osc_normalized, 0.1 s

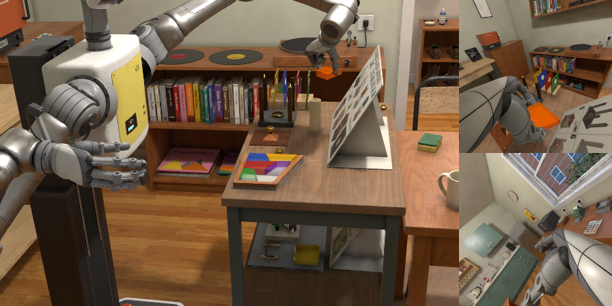R 297 -465 344, 83 55 -10, 55 -84 -3, 104, tips 9 -10 133, 25 112 135, 7 113 135, -11 113 131. L 618 467 228, 24 32 -92, 81 -58 1, 32, tips 13 -17 134, 16 -84 135, 7 -48 68, -11 -46 60. Base. Camera 716 -1454 827, -20 88 -42, 98 20 -5

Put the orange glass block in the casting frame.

[0.000, 0.000, 0.000, 0.000, 0.000, 0.000, -1.00, 0.000, 0.000, 0.000, 0.000, 0.000, 0.000, 0.000, 0.000, 0.000, 0.000, 0.000, 0.000, -0.034, -0.081, -0.010, -0.001, 0.009, 0.110, 0.67, 0.000, 0.000, -0.006, 0.000, 0.000, 0.000, 0.000, 0.000, 0.000, 0.000, 0.000, 0.000, 0.000, 0.000, 0.000]
